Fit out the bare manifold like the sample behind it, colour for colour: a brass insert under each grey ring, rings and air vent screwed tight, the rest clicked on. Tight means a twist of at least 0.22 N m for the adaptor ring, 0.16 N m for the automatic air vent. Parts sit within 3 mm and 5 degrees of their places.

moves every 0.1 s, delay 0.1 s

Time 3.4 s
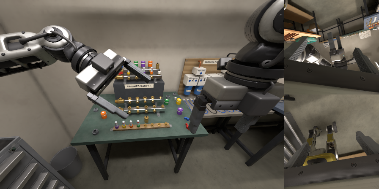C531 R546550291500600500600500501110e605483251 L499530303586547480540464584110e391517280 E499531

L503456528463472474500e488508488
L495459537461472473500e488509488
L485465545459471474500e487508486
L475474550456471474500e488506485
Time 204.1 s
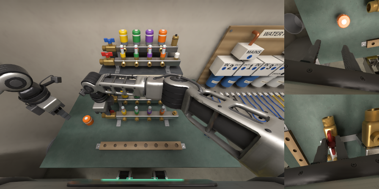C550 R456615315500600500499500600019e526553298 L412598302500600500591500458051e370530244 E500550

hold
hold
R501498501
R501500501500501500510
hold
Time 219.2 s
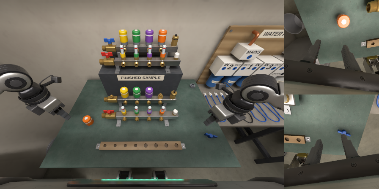C550 R580601293499600501596501528045e630532242 L412598302500600500591500458051e370530244 E500550

R549496469499505500500e492467446
R539496476500505499500
R527497483500504499500
R515499491
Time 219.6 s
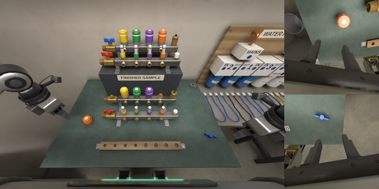C550 R600599280499600501598501521048e627517218 L412598302500600500591500458051e370530244 E500550

R505500498500501500503
hold
hold
hold
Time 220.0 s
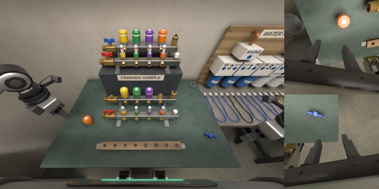C550 R604599278499600501598500519048e626515215 L412598302500600500591500458051e370530244 E500550

R500500500500500500503
R500500500500500500503
hold
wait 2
B500500505
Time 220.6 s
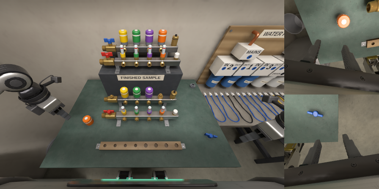C550 R604599278499600500598500519051e626515215 L412598302500600500591500458051e370530244 E500550

B500500518
B500500536
R499500501 L499500499 B500500551
B500500558
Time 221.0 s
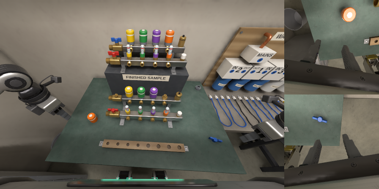C550 R604599278499600500598500519051e626515212 L412598302500600500591500458051e371530247 E500550

B500500556
L500500500 B500500547
B500500532
B500500514
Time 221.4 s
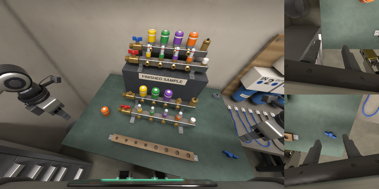C550 R604599278500600500598500519051e626515214 L412598302500600500591500458051e371530246 E500550

R501500499 L501500501
hold
hold
hold
